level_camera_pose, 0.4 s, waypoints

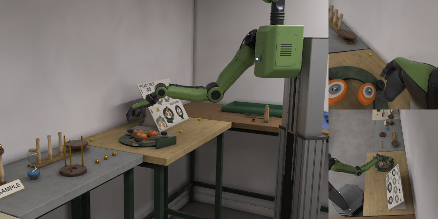R -150 454 2037, -16 99 -1, -98 -16 15, 41, tips 16 19 124, 23 76 125, 6 76 125, -10 40 66. Base. Camera 537, 0 18 98, 100 -1 0
R462613759484599499402484515041t500500500i500500500m500500500r500500500 B500500500

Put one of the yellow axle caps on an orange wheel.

R460609773444582495418445516033t499505500i500495500m500495500r500500501
